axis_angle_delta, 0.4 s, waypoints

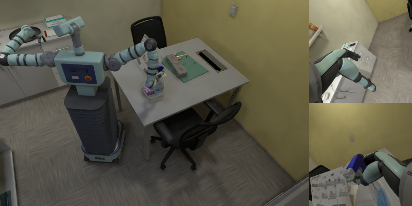R 147 -556 318, 93 25 -28, 28 -96 8, 31, tips 12 19 103, 17 64 105, 3 61 104. L 326 455 388, 1 0 -100, -100 0 -1, 81, tips 13 10 103, 18 -89 104, 3 -89 105. Base. Camera -1192 -590 1440, 66 3 -75, 6 -100 2

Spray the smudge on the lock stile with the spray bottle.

right position: -0.2 2.3 -1.8; rotation: 0.31 -0.22 0.92 7.2; gripper: 1.6; thumb: 0.4 2.2 -0.5; index: 0.0 -1.8 -0.4; middle: 0.0 -0.7 -0.2
left position: 0.0 0.0 0.0
base: 0.0 0.0 0.0
